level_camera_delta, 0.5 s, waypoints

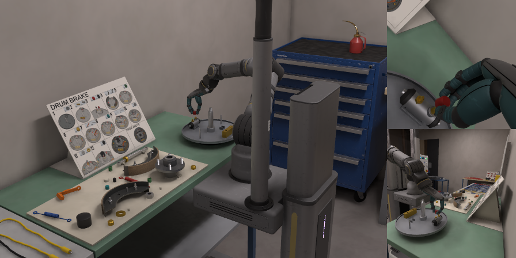R -18 727 1947, -1 100 -2, -85 0 53, 9, tips 13 27 104, 20 49 105, 6 47 106. Base. Camera 1689, -1 38 92, 100 3 0

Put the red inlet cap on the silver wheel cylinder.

R503502504500500500491t501508498i499496499m499497498 B500500500
